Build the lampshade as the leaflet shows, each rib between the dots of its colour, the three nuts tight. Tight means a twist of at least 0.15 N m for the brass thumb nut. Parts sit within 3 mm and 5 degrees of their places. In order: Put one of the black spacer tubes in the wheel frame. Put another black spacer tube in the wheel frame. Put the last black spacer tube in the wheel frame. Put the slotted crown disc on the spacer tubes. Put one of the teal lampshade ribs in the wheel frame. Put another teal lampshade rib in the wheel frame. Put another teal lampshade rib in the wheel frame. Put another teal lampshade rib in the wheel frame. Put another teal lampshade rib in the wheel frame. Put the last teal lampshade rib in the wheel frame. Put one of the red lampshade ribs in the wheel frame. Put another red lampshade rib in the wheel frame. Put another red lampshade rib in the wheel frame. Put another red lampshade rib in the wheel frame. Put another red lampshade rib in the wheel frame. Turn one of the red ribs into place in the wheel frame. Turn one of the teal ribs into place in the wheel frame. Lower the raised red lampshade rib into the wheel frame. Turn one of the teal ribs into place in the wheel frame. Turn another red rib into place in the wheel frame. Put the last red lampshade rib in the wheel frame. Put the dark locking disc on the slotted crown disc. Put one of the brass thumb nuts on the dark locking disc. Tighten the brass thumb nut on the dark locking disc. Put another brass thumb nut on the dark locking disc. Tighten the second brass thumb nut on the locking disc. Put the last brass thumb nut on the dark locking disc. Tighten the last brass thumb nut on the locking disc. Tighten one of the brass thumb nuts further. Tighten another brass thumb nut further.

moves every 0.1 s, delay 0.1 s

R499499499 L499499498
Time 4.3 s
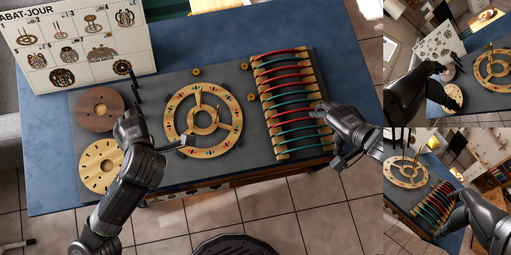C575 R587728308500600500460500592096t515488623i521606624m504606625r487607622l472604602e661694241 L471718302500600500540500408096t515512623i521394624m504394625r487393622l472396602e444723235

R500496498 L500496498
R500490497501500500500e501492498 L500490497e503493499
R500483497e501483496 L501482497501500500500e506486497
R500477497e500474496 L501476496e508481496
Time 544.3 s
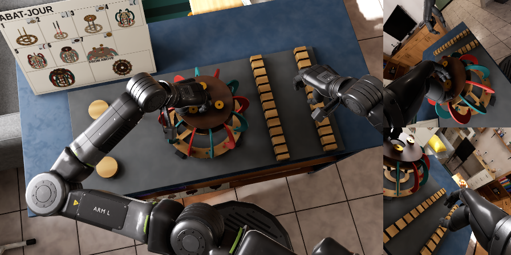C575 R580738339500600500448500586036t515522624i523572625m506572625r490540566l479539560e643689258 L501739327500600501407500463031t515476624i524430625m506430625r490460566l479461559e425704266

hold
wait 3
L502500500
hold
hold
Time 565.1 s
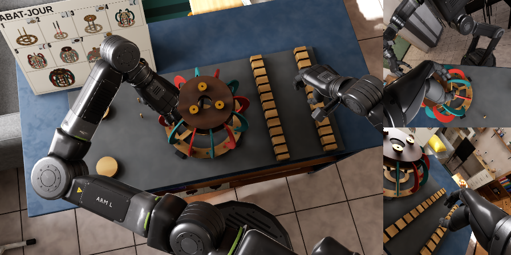C575 R580738339500600500448500586036t515522624i523572625m506572625r490540566l479539560e643689258 L476728320501600501415500553036t515479624i524428625m506427625r490460566l479460559e426704269

L451499488499477501500e489492455
L453499488500478501500e491487456
L461498490500482501500e494485465
L473498493500487501500e497488478
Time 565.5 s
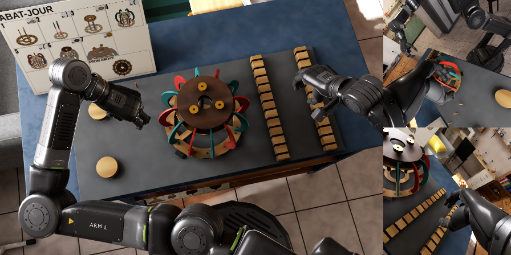C575 R580738339500600500448500586036t515522624i523572625m506572625r490540566l479539560e643689258 L455728316500600500403500524036t515479624i524428625m506427625r490459566l479460559e423700251

L486499497500493500500e498491488
L496500499e500497496
hold
hold
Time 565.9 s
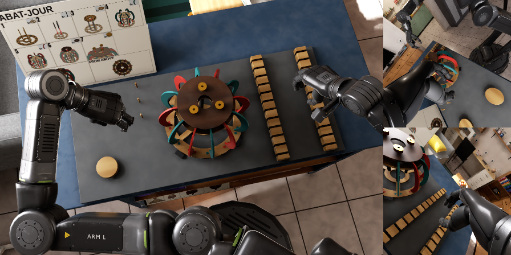C575 R580738338500600500448500586036t515522624i523572625m506572625r490540566l479539560e643689258 L450728314501600500401501515036t515479624i524428625m506427625r490459566l479460559e422698248

L501500499500500501500
hold
L501498500
hold
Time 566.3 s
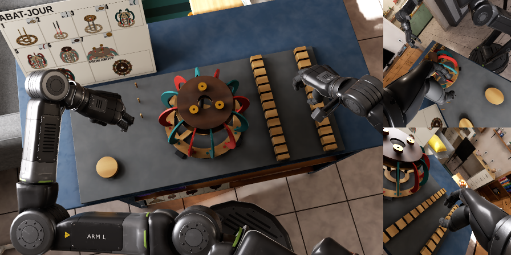C575 R580738339500600500448500586036t515522624i523572625m506572625r490540566l479539560e643689258 L450728314500600500401500515036t515479624i524428625m506427625r490459566l479460559e422698248

hold
hold
hold
hold
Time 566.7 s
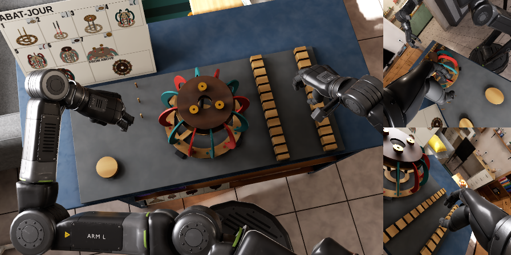C575 R580738339500600500448500586036t515522624i523572625m506572625r490540566l479539560e643689258 L450728314500600500401500515036t515479624i524428625m506427625r490459566l479460559e422698248

hold
hold
hold
hold
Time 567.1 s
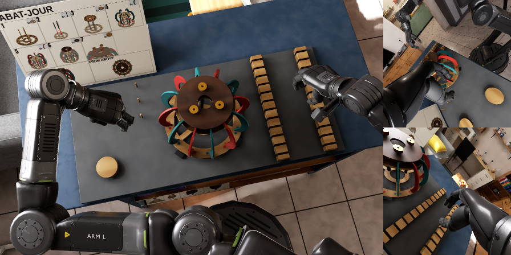C575 R580738339500600500448500586036t515522624i523572625m506572625r490540566l479539560e643689258 L450728314500600500401500515036t515479624i524428625m506427625r490459566l479460559e422698248

done
